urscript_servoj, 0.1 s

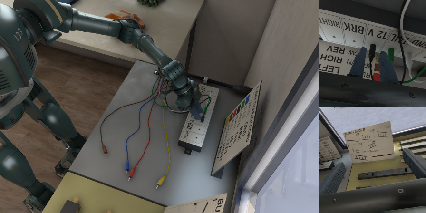R joints 8 65 58 116 -86 90 3, 370 -453 433, 89 30 -34, 28 -96 -9, 110. L joints 60 43 -59 81 -135 70 -137, 642 311 79, 54 9 -83, -17 99 0, 25. Torso joints 343. Base. Camera 806 -364 919, -28 58 -77, 87 48 4
servoj([0.1443, 1.1261, 1.0192, 2.0286, -1.4977, 1.5643, 0.0594]) # right
rq_move(0) # right
servoj([1.0536, 0.7550, -1.0261, 1.4136, -2.3499, 1.2288, -2.3875]) # left
rq_move(197) # left
set_torso([0.343])
set_base([0.000, 0.000, 0.0000])

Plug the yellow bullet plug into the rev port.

servoj([0.1435, 1.1246, 1.0186, 2.0290, -1.4988, 1.5638, 0.0586]) # right
servoj([1.0884, 0.7516, -0.9593, 1.4467, -2.2663, 1.3796, -2.3186]) # left
set_base([0.000, 0.000, 0.0001])
